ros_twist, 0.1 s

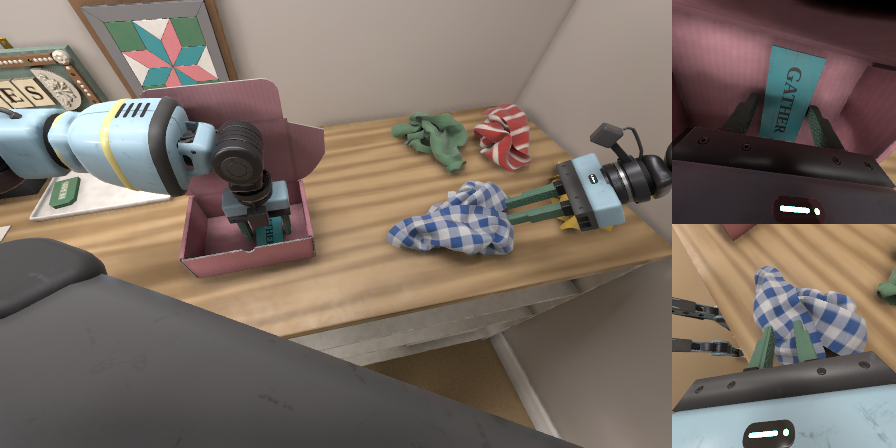R 564 -194 108, -5 71 -70, 100 8 0, 27. L 435 255 15, 0 1 -100, 49 -87 -1, 69. Base. Head 18 54. Camera 188 23 468, 56 18 -81, 31 -95 0

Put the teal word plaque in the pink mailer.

right_twist: {linear: {x: 0.000, y: 0.000, z: 0.000}, angular: {x: 0.00, y: 0.00, z: 0.00}}
right_gripper: {position: 0.027}
left_twist: {linear: {x: -0.008, y: -0.002, z: 0.093}, angular: {x: 0.00, y: 0.00, z: 0.00}}
left_gripper: {position: 0.069}
cmd_vel: {linear: {x: 0.000, y: 0.000}, angular: {z: 0.00}}
head: {pan: 0.00, tilt: 0.00}
